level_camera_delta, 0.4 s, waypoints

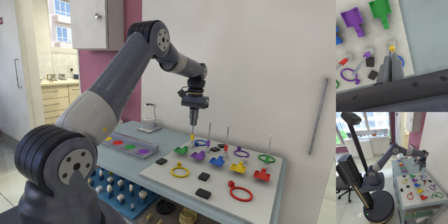R 124 254 853, 0 100 0, -84 0 55, 4. Base. Camera 383, 1 24 97, 100 -4 0

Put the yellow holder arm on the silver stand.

R470460510502500499496 B500499500
